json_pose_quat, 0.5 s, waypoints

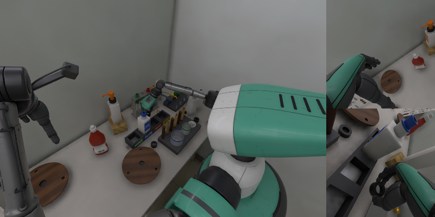R 611 -142 75, 18 -8 -98, 1 100 -8, 33, tips 15 22 124, 24 70 126, 7 70 125, -10 40 59, -21 39 54. L 481 352 472, 0 -1 -100, -100 0 0, 96, tips 15 12 123, 21 -106 124, 4 -106 125, -13 -107 122, -28 -104 102. Base. Camera 97 348 800, 45 -57 -69, -74 -67 7
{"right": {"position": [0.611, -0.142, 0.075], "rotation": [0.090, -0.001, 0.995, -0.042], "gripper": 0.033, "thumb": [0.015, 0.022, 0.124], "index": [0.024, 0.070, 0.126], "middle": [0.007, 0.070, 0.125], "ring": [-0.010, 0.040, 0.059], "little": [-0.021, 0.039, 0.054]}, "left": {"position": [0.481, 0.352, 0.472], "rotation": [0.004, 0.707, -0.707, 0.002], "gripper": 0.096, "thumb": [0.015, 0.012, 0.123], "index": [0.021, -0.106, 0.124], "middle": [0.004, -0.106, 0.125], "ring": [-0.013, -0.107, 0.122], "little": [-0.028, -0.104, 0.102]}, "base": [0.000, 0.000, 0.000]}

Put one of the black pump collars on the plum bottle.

{"right": {"position": [0.608, -0.137, 0.192], "rotation": [0.089, -0.009, 0.995, -0.037], "gripper": 0.019, "thumb": [0.015, 0.033, 0.122], "index": [0.023, 0.063, 0.124], "middle": [0.007, 0.065, 0.123], "ring": [-0.011, 0.042, 0.056], "little": [-0.021, 0.040, 0.052]}}
